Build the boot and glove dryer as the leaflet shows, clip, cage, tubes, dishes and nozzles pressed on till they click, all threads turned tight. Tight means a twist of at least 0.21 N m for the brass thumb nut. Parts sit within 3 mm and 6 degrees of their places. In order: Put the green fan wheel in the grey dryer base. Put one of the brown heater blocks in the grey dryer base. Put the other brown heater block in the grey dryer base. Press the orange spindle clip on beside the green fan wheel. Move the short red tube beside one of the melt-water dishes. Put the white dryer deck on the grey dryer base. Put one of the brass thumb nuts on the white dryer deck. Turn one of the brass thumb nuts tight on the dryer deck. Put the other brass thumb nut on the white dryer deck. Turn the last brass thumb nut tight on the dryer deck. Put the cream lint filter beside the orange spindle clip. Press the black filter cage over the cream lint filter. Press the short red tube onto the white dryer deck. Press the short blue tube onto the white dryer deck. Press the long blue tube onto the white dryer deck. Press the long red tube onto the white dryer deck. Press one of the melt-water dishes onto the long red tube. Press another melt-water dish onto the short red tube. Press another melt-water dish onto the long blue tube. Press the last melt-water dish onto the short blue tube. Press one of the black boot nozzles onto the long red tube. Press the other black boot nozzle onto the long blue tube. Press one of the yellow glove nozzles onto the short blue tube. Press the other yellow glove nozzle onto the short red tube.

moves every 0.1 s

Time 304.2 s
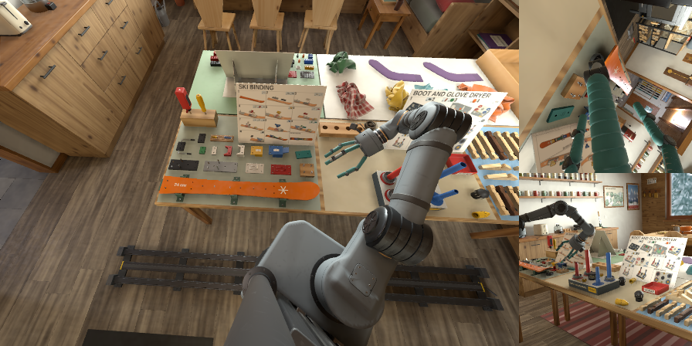C565 R577675342426561472502461408112e612590324

R491510491476516500500
R491510490476515500500
R490510490475515500500
R490509490475514500500
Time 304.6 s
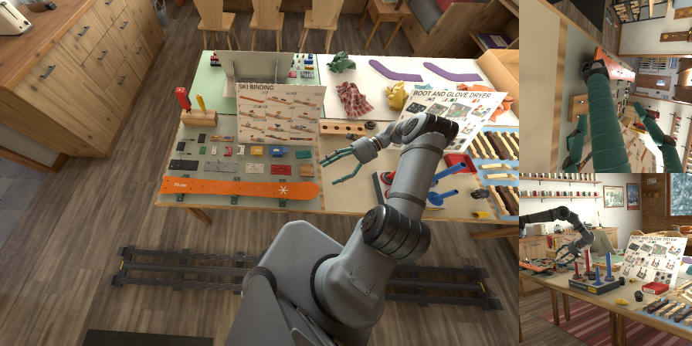C565 R573680338419550469482429432112e614599326

R491510491475513499500
R490510491474513499500
R490509491474512499500
R492508492478509499500
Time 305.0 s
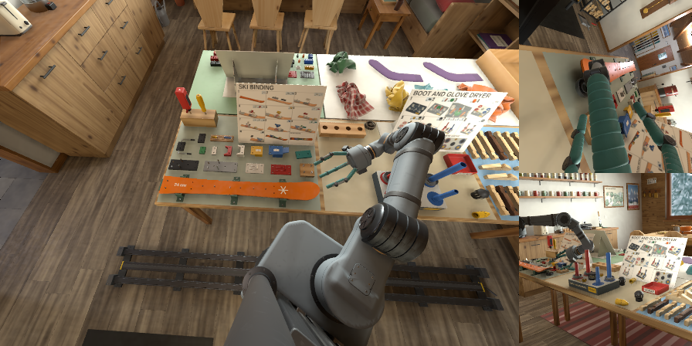C565 R569684334413538468471409470112e615608326

R494507493482506500500
R497504496490504500500
hold
hold
